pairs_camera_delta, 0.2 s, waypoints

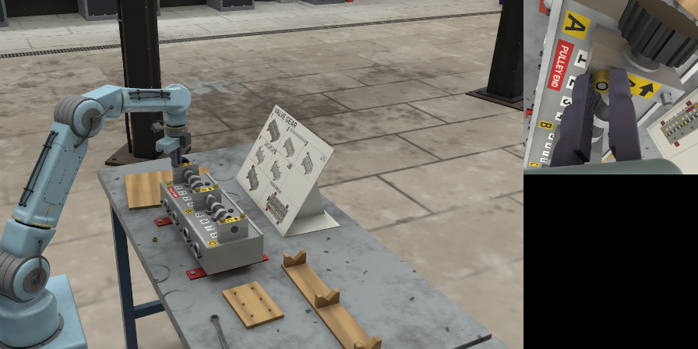R -257 -43 1780, -2 90 43, 47 -37 80, 12. Base. Camera 922, 1 -90 -43

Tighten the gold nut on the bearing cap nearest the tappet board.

position x=+3 y=+2 z=-4 rotation rx=-1.2 ry=+46.2 rz=+21.8 grip=-12 | base forward=+0 left=-1 turn_left=+0.0
